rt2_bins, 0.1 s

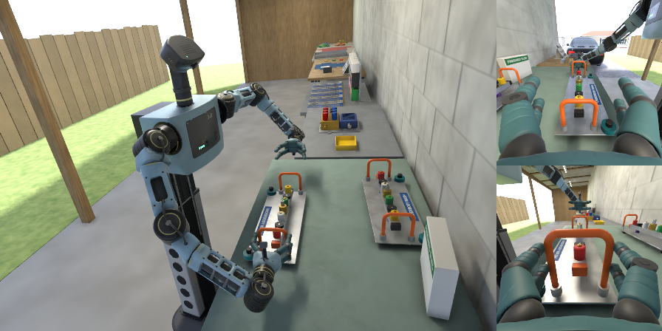R 441 -185 942, -21 98 0, 98 21 0, 95, tips 18 -56 132, 19 56 132, -19 56 132, -19 -56 132. L 341 305 1029, 19 -98 1, -98 -19 0, 111, tips 18 63 131, 19 -64 131, -19 -64 131, -19 63 131. Base. Camera 797 -918 1607, -44 79 -43, 89 43 -12

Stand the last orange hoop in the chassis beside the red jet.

0 128 128 126 128 128 128 71 128 128 128 128 128 128 128 128 128 128 128 128 128 128 128 128 128 128 3 128 128 128 128 128 128 128 128 128 128 128 128 128 128 128
